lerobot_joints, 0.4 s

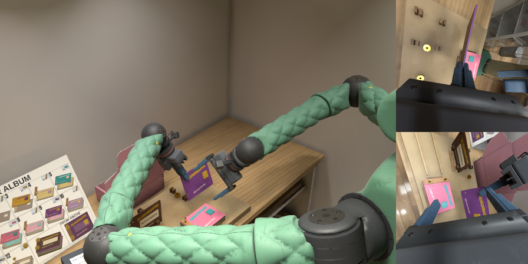R joints 90 21 -100 118 -134 56 -3, 676 199 1026, 47 51 -72, 73 23 64, 110. L joints 69 49 -69 96 -75 87 -25, 783 229 997, -22 -43 -87, -89 -28 37, 3. Torso joints 717. Camera -368 818 1942, 75 -42 -51, -50 -87 -2
{"right_j1.pos": 90.1, "right_j2.pos": 21.1, "right_j3.pos": -99.8, "right_j4.pos": 117.7, "right_j5.pos": -134.3, "right_j6.pos": 56.4, "right_j7.pos": -2.7, "right_grip.pos": 100, "left_j1.pos": 69.5, "left_j2.pos": 49.3, "left_j3.pos": -69.5, "left_j4.pos": 95.5, "left_j5.pos": -75.4, "left_j6.pos": 87.3, "left_j7.pos": -24.8, "left_grip.pos": 2, "t1.pos": 716.9}

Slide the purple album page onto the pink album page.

{"right_j1.pos": 90.2, "right_j2.pos": 21.2, "right_j3.pos": -99.7, "right_j4.pos": 117.7, "right_j5.pos": -134.2, "right_j6.pos": 56.5, "right_j7.pos": -2.7, "right_grip.pos": 100, "left_j1.pos": 68.4, "left_j2.pos": 49.8, "left_j3.pos": -68.7, "left_j4.pos": 92.8, "left_j5.pos": -61.7, "left_j6.pos": 94.9, "left_j7.pos": -22.2, "left_grip.pos": 0, "t1.pos": 715.8}
